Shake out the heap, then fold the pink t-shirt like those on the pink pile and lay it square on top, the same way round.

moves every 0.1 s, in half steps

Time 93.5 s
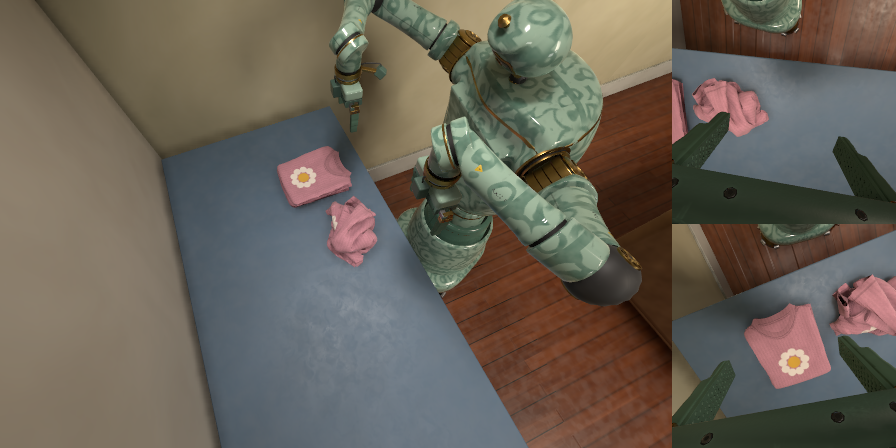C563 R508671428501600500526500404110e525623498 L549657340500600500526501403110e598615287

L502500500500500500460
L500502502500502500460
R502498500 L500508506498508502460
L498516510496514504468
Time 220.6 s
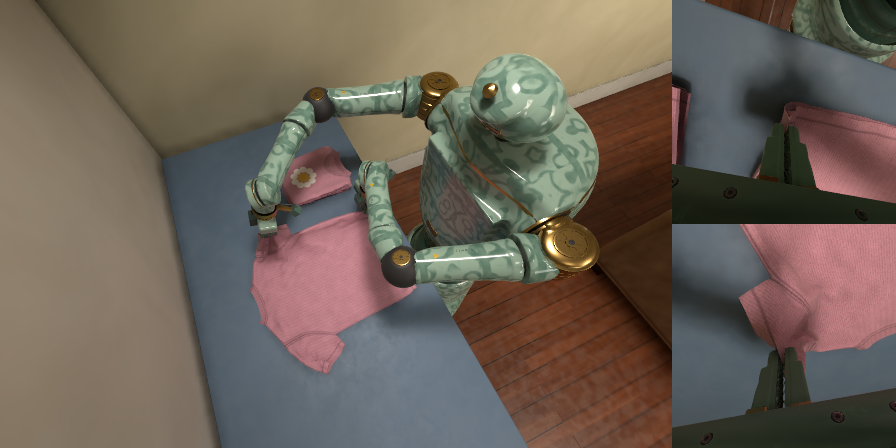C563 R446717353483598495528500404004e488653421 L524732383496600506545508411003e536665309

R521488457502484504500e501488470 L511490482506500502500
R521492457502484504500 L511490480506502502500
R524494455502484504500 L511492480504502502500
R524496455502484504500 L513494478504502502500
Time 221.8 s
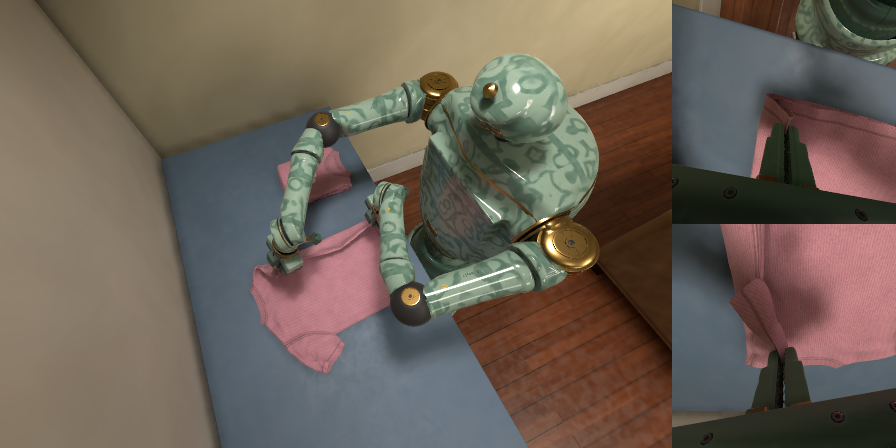C563 R459720326476597493558508419004e491654400 L529730370491598518541520411003e539667289

R519522461504488504500 L511508482504500502500
R519528461504488504500 L511510482504502502500
R517530465502486504500 L509512484504502502500
R515532470502486504500 L508514486504500502500e517526477
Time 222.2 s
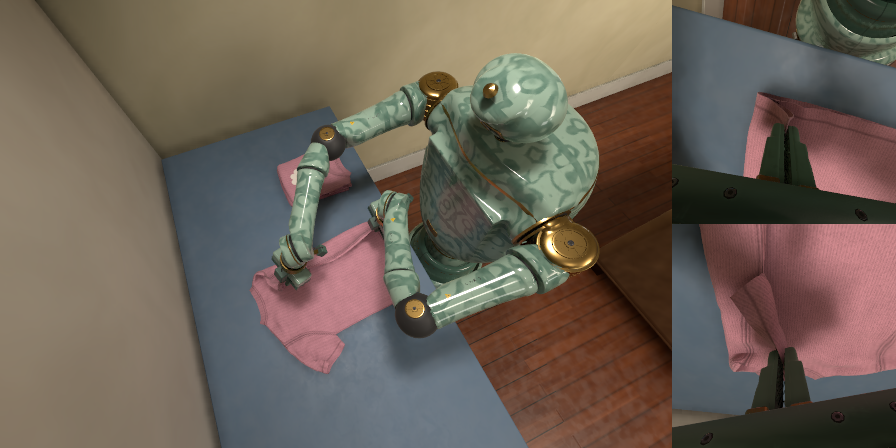C563 R463726318475596493565511425004e495658392 L531733367490597521541524412003e542670284

R513534474502490502500 L508518490504500502500e515526480
R513538478500494502500 L506518490e513520484
R509540484500496502500 L504520492502502502500
R506536488500494502500 L502518494
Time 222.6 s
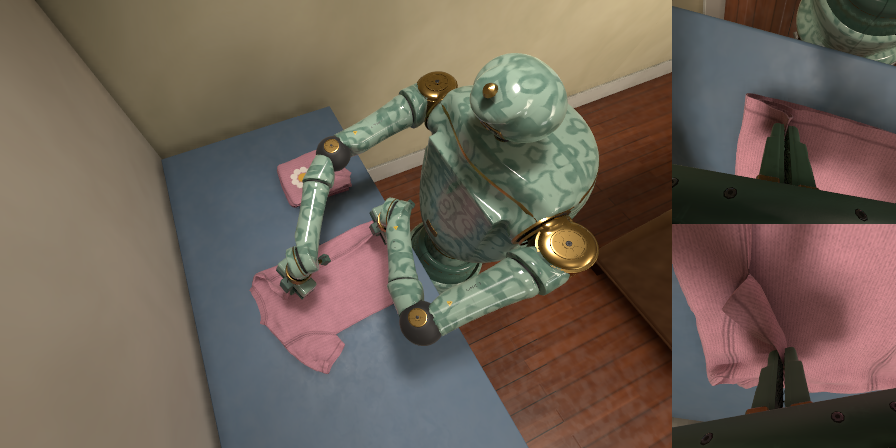C563 R465734314474596492569513428004e498663387 L532737365489597523540526412003e544675280

R504530492 L504516496
R504522494500498502500 L502512498
R500512498
hold
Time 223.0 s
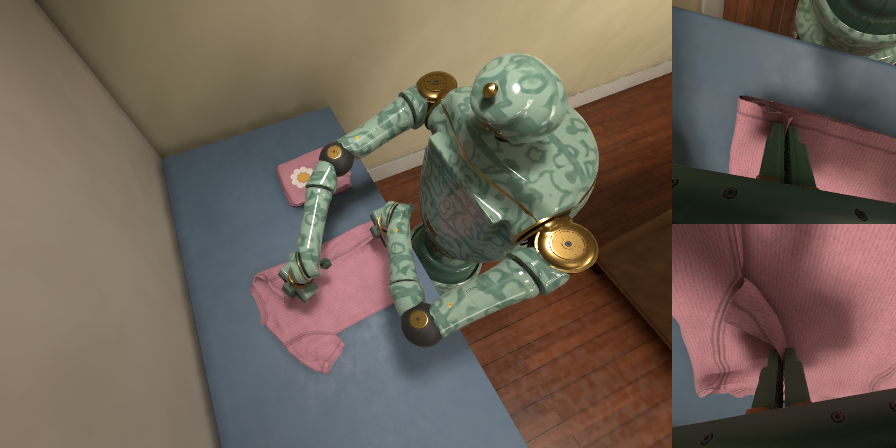C563 R465738313473596492570514429004e500666385 L533739364488597523539526412003e545677280

hold
hold
L502500496
L504500494
R502502500 L506502492
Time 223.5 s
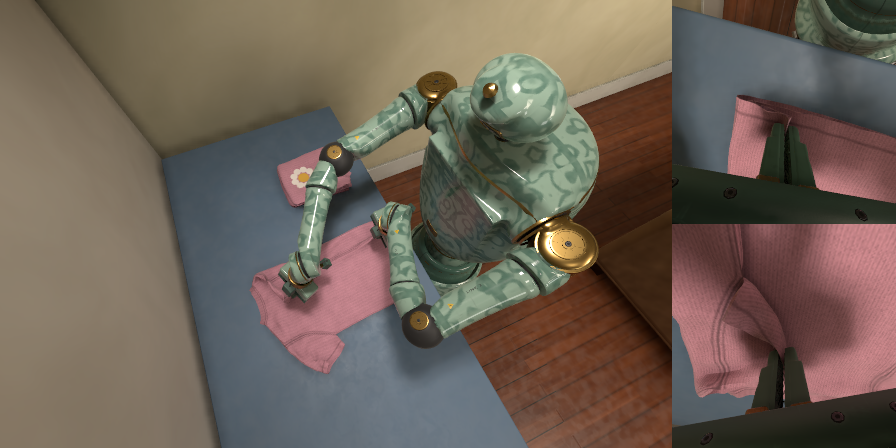C563 R465738313473596492570514429004e500666385 L533739364488597523539526412003e546677279

R502502500500500500520 L506502492502500500521
L504502494
R500500500 L502500498500500500500
hold
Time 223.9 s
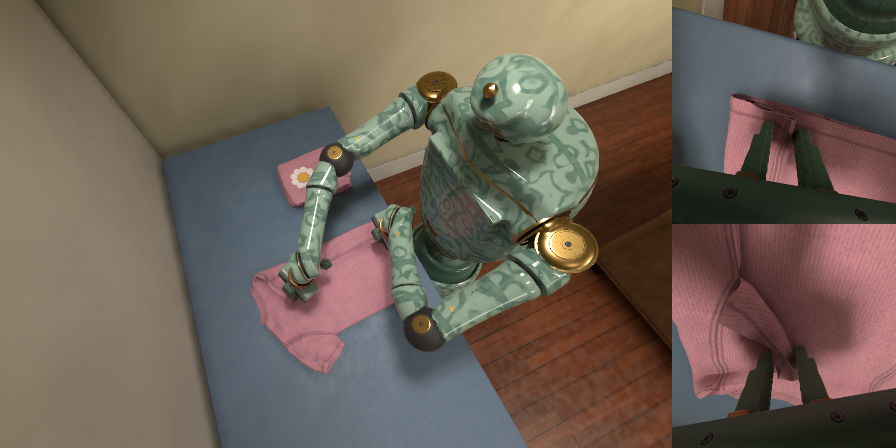C563 R465739313473596492570514429024e500667385 L533739363488596524539526412024e547677278

hold
hold
R502498500 L500498498
R506490492 L500492492
R509482482 L501484484
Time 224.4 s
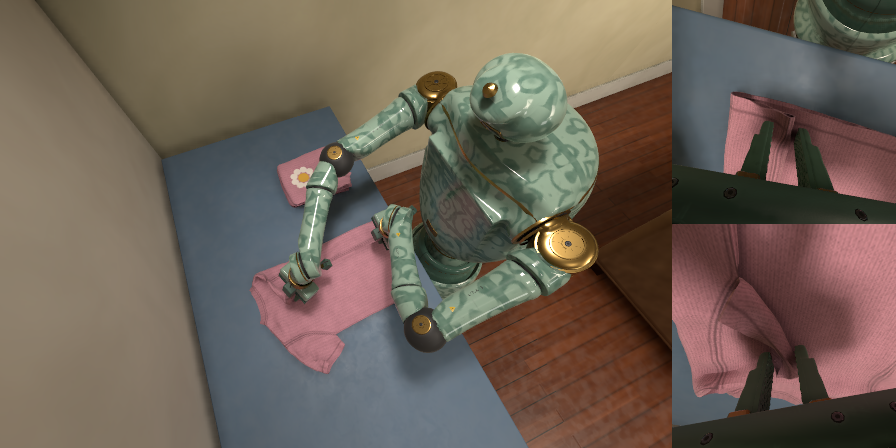C563 R466738312473596492570514430024e500667384 L533739362488596524539526412024e547676277

R515470472 L497472470
R517462473500500500511 L493466462500500500514
R513462482500502498500 L493466464498500500500
R508466498500504496500e496474502 L495468468496498498500
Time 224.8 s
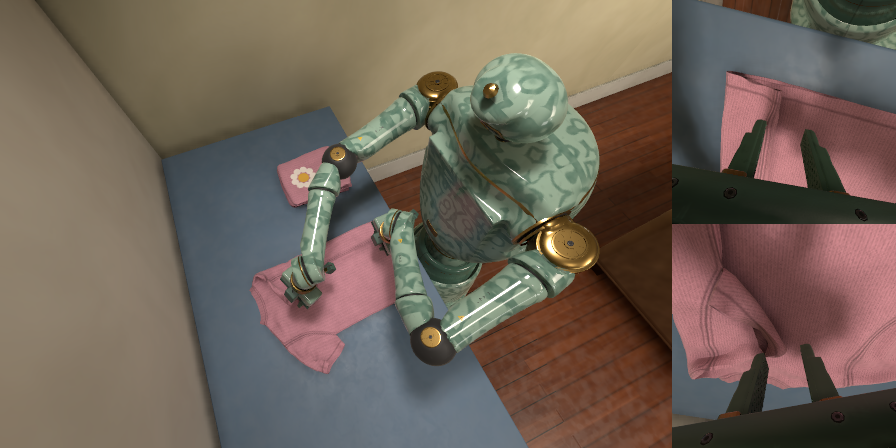C563 R469731307474596492569513429035e502663380 L532732354488597523539526412038e548671271

R510460510498508496500 L495462460494498496500
R516450515496510494500 L494452448492498496500
R521446519496512492500 L492448436490498496500
R525446521496514490500 L490448428490498494500
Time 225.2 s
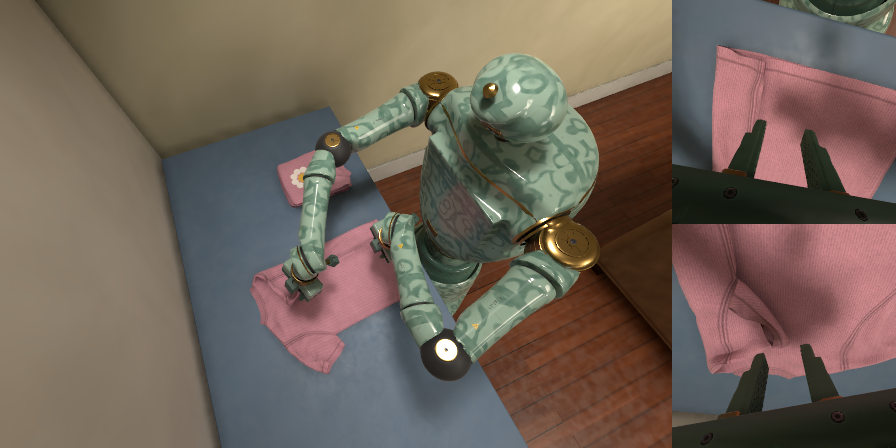C563 R472721311478597492564508424035e498657385 L531722343491598518542520411038e551661264

R531458525496514490500 L489456422490496494500
R535470527496514490500 L489468418490494494500
R539480533500512488500 L489478414490490494500
R545486540504510488500 L489484406492488494500
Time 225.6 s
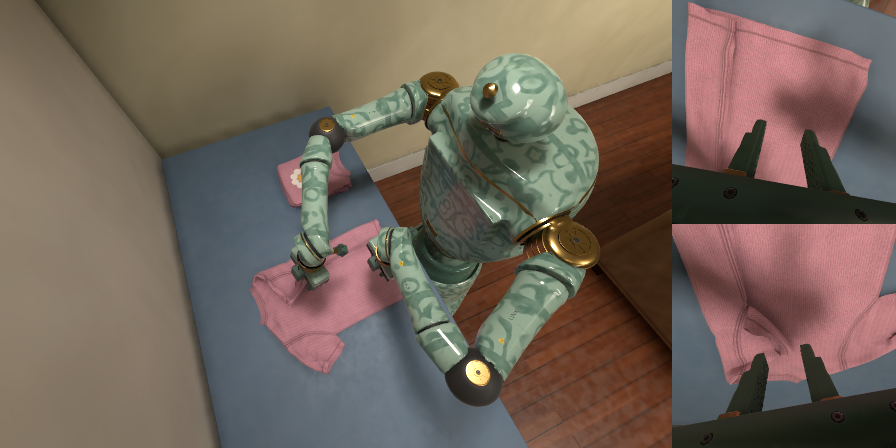C563 R479715317484598492557503418035e494652392 L528716325494599511547513413038e558652254

R553490544504510488500 L489486400492486494500
R561490546504510488500 L489488396492486494500e560492454
R566492550504510488500 L485488395492486496500
R568494548504510488500 L483492397492486496500
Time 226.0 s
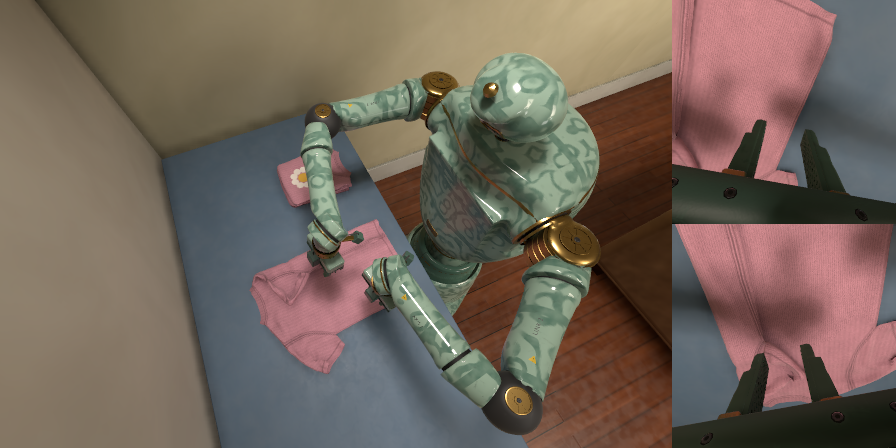C563 R491713326490599496551501414035e491648399 L525714304496600507556507417038e571650244

R571496546506510488500 L481492405492484496500
R573496542506510486500 L479494413492484496500
R575496536504508486500 L474496425492486496500
R575500528504508488500 L470498439492486498500
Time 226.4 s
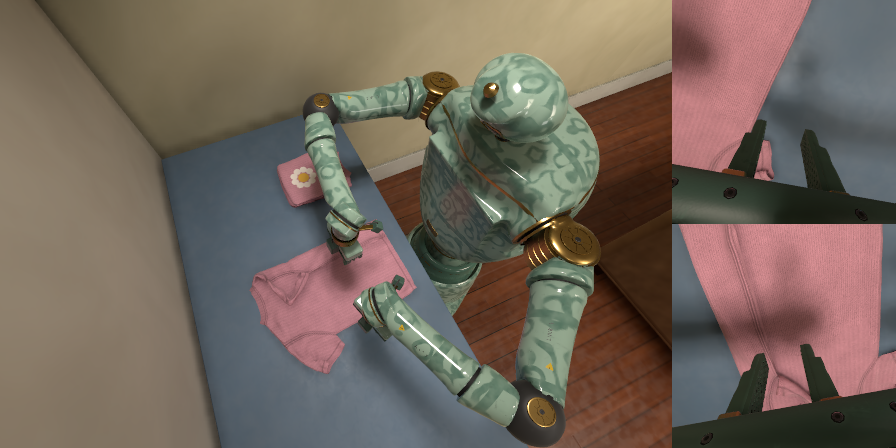C563 R506712334498600499546500411035e490644404 L520713287499600502564502423038e577648241

R573502518504506490500 L466502451494486500500
R576506509504502492500 L461506457494486504500
R578512497504500492500 L459510459494486506500
R578516487504500492500 L457514461494488506500
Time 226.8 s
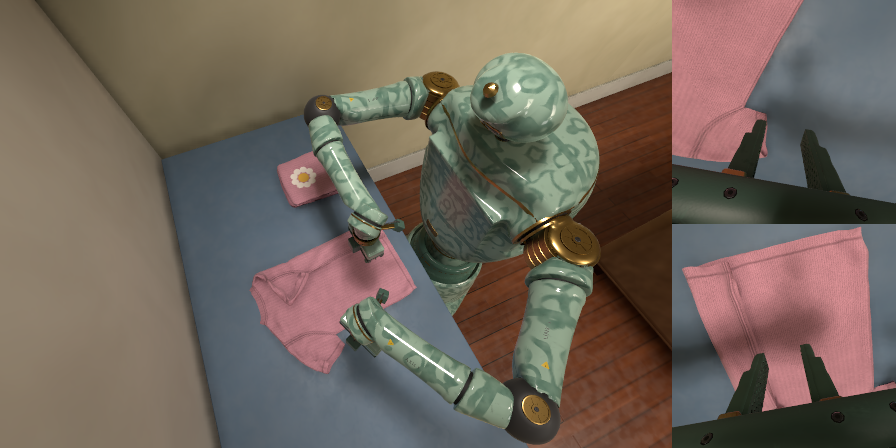C563 R521714335504600502544500410035e491642401 L512714277497600498572500430038e576649241

R581520477504500492500 L455518464494488506500
R585524469502500492500 L455522466494486506500
R587530461502500492500 L453524468494486506500
R588532453502500494500 L451526470494486506500
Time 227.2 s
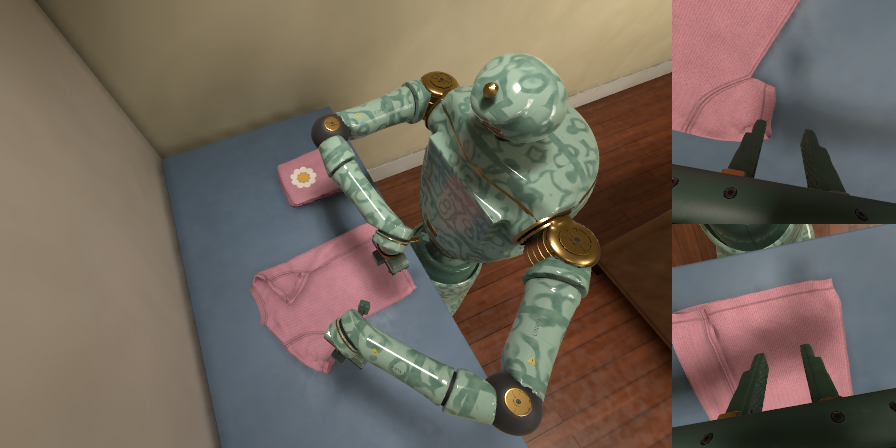C563 R539720328509599505544500410035e496645388 L502719270495600493578500438038e571652244

R584530451502500494500 L453528476494488506500
R576528452502500494500 L457528481494490506500
R559524462 L464522487494492504500
R543518471500500496500e527526465 L474516493496494504500
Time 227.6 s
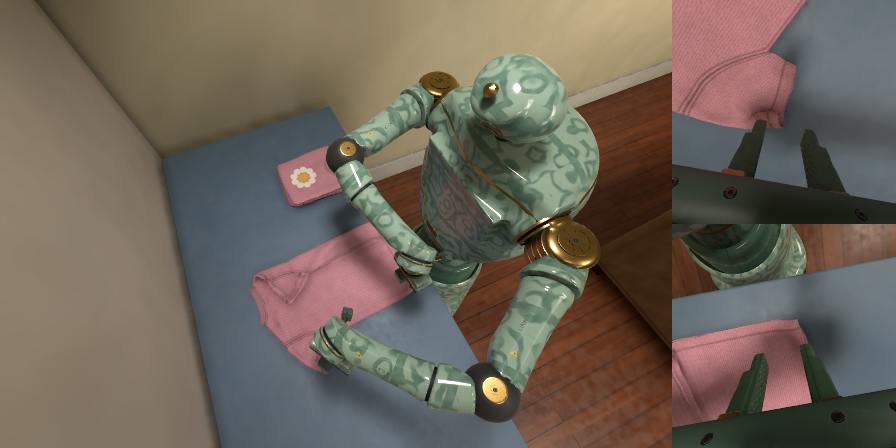C563 R553725319512599507544501410035e505650374 L494725266493599489582500443038e565655248

R523508485e513518484 L486508500
R508502494
hold
L502498500
